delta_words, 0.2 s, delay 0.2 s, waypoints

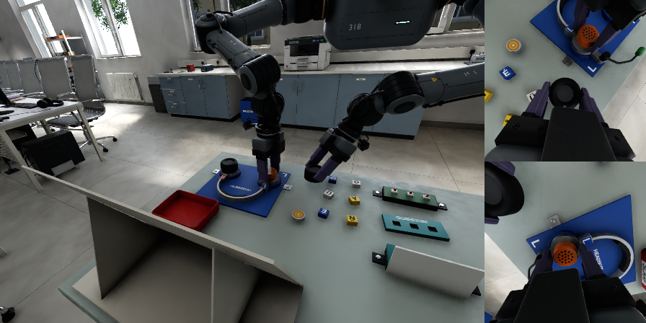R 54 365 571, 0 100 0, -64 0 -77, 54. L 188 361 552, -57 82 -5, -9 0 100, 58. Base. Camera 412, -4 49 87, 100 8 0

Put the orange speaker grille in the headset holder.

R right 0 cw 21 close 18 L up 1 ccw 1 close 10 B500500500
